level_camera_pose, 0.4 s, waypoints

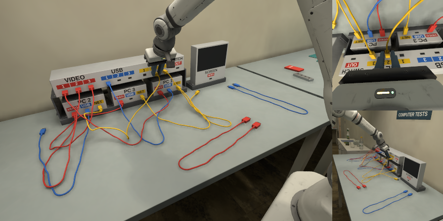R -53 263 732, -24 84 49, -90 0 -44, 17. Camera 412, -2 53 85, 100 5 0
R487566433476584549410500456017

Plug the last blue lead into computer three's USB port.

R487564431476584549410500456024
